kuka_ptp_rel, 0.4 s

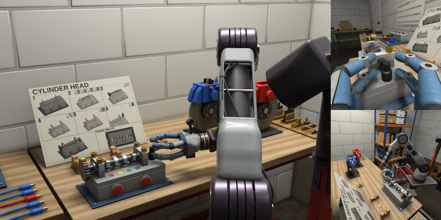R joints 103 40 119 73 94 -70, 458 -441 110, 100 8 -4, 8 -100 -1, 34, tips 19 -25 147, 18 25 147, -18 25 147, -18 -25 147. Torso joints 277. Base. Camera 550 650 591, -11 -95 -30, -99 12 -1

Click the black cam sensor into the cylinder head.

PTP_REL {A1 4.87, A2 -6.93, A3 -3.00, A4 -3.33, A5 5.40, A6 8.67}
GRIP(58.6)
SET_thumb({thumb_x 0.0, thumb_y -11.6, thumb_z 0.1})
SET_index({index_x 0.0, index_y 12.0, index_z 0.1})
SET_middle({middle_x 0.0, middle_y 11.6, middle_z 0.1})
SET_ring({ring_x 0.0, ring_y -11.6, ring_z 0.1})
